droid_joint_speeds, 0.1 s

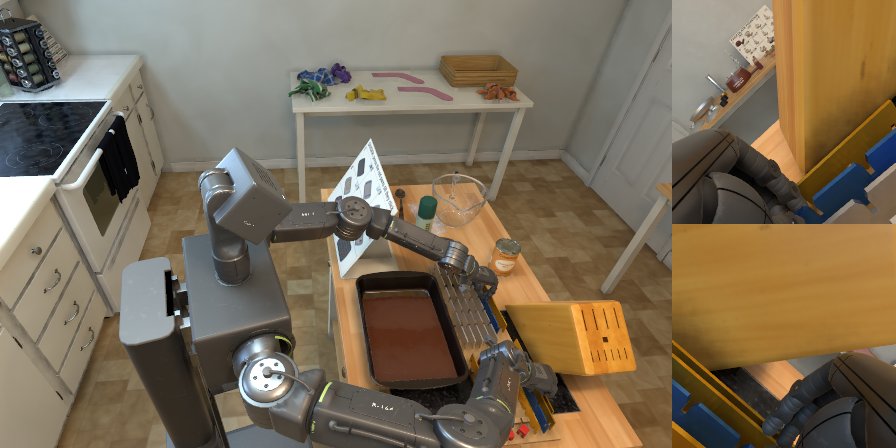R joints 93 41 -116 83 41 -48 85, 679 -256 973, 20 -4 -98, 95 -23 21, 5, tips 12 31 104, 20 49 105, 5 48 105, -8 34 56, -18 33 50. L joints 84 6 -109 42 70 -32 43, 743 33 955, 16 -4 -99, -96 22 -16, 0, tips 13 -35 103, 20 -44 105, 6 -44 105, -8 -34 48, -18 -34 44. Torso joints 776. Base. Camera 41 -575 1894, 27 72 -64, 94 -33 3

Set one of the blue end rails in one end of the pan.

[0.00, 0.00, 0.00, 0.00, 0.00, 0.00, 0.00, 0.94, 0.000, 0.000, 0.000, 0.000, 0.000, 0.000, 0.000, 0.000, 0.000, 0.000, 0.000, 0.000, 0.000, 0.000, 0.000, 0.10, 0.05, 0.04, 0.11, 0.02, -0.09, 0.00, 1.00, -0.001, -0.003, 0.010, 0.000, 0.000, 0.000, 0.000, 0.000, 0.000, 0.000, 0.000, 0.000, 0.000, 0.000, 0.000, 0.000, 0.000, 0.000, 0.00]
